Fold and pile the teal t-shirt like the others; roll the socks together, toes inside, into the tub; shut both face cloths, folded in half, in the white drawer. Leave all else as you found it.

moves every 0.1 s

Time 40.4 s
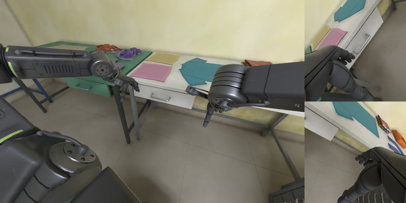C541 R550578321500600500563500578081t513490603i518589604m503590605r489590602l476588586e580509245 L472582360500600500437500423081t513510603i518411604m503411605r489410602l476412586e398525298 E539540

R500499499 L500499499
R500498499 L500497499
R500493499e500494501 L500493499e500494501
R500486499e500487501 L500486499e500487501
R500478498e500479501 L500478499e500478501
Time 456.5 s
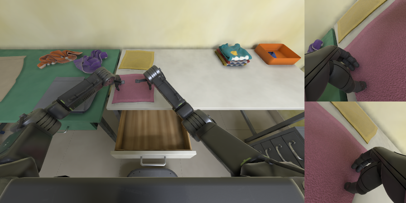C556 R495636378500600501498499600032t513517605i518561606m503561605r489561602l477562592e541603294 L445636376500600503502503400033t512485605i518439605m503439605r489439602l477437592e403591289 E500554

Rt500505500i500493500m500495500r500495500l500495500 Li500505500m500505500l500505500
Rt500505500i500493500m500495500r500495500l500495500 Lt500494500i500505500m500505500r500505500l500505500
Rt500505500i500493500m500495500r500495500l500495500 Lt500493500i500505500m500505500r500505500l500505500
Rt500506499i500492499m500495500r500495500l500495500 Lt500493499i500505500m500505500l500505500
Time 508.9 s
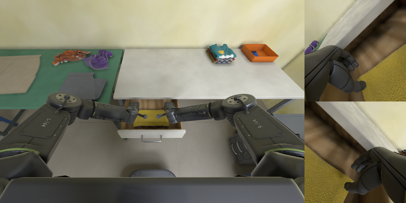C556 R522674356500598522500478598033t513517605i518562606m504563606r489563603l477565592e575587300 L472674356500598522500522402034t512484605i517437605m503438605r490437602l476435592e421586301 E500554

R500478493503500500500e508488503 L500478493504500500500
R500477492504500500500e509488502 L500477492504500500500
R501476492504500500500 L499476491504500500500
R500476490504500500500 L496475490504500500500
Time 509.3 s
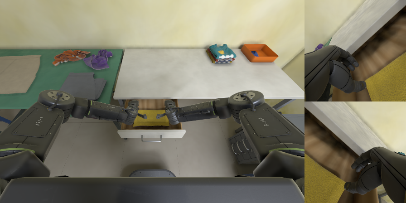C556 R522666354500597526500474597033t513517605i518562606m504563606r489563603l477565592e578583301 L472666354500596526500526404034t512484605i517437605m503438605r490437602l476435592e417582301 E500554

R500475489504500500500 L491475489504500500500
R500475488505500500500 L485475488504500500500
R500474487505500500500e510490499 L479474487505500500500e474485492
R500474485505500500500e510490499 L475474485505500500500e471483490
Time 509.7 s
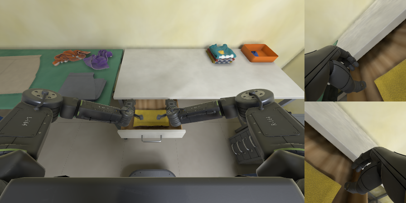C556 R522659351500595530500470595033t513517605i518562606m504563606r489563603l477565592e582580300 L468659351500595530500530405034t512484605i517437605m503438605r490437602l476435592e410578300 E500554

R500473484505500500500e510490499 L471474484505500500500
R500474483505500500500e510491498 L468474483505500500500e462489478
R500474483505500500500e509492498 L467474483505500500500e461492472
R500481488 L475481488
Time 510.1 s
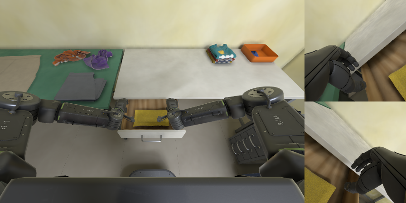C556 R522649345500593536500464593033t513517605i518562606m504563606r489563603l477565592e586577300 L457650345500593536499536407034t512484605i517437605m503438605r490437602l476435592e398574293 E500554

L486489493
L495497498501500500500
hold
R501500499 L501500499
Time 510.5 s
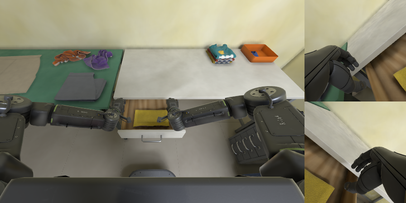C556 R522648344500593537500463593033t513517605i518562606m504563606r489563603l477565592e587577299 L454648345500593537499537407034t512484605i517437605m503438605r490437602l476435592e394573290 E500554

hold
R500499494501499500500t500506500i500493500m500494500r500494500l500496500 L500499497
R499500487501496500500t500512500i500488500m500488500r500488500l500490500 L499499497
R498500479502493500500t500512500i500488500m500487500r500487500l500489500e509509491 L499500496500501500500
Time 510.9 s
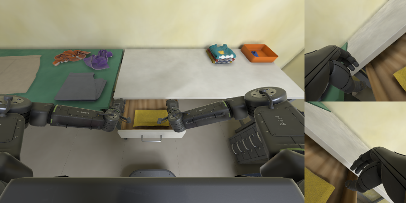C556 R522648342499593538498462593019t513524605i518554606m504555606r489556603l477559592e587577299 L454648344500593538500538407034t512484605i517437605m503438605r490437602l476435592e394573290 E500554

R497500474502492500500t500506499i500496499m500498499r500492499l500491500e514514486 L499500495501502500500
R496500472502491500500i500497499m500498499r500497499l500498500e515517483 L498500493
R495500471503491500500t500502499i500497499m500498499r500499500l500497500e514519481 L498500492501502500500
R493501471503491500500t501509498i499494499m500495499e513520480 L497500491500502500500
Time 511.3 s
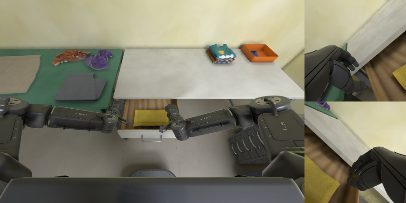C556 R520648334495592540489460591009t513528604i518549605m504551605r489550602l477553592e592581294 L454648342501592538498538408034t512484605i517437605m503438605r490437602l476435592e393573289 E500554

R493501470503491501500t501515495i499491497m500494498e512520479 L497501491501503500500
R492501470504492501500t500499501i500501501m500501501e511520479 L497501491501503500500
R492501470504492501500t499500500i501500500m500500501e509520479 L497501490501503500500
R491502469504493501500t499493502i500504501m500502501e507521479 L497500490501503500500e492504489
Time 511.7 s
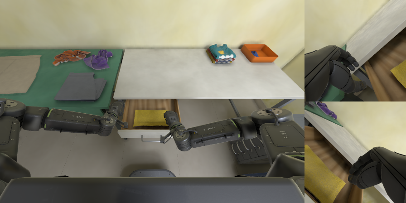C556 R518649324491590543481456588002t513533603i518547605m504549605r489550602l477551592e595588287 L453649339502592539494539408034t512484605i517437605m503438605r490437602l476435592e391573287 E500554

R490503469504493501500e505522478 L496500489501503500500e490506487
R488504468505494502500e503524477 L496500489501503500500e491505487
R486505467506494502500e500526476 L496501488501503500500
R485506467506494502500e497527475 L496501489501503500500
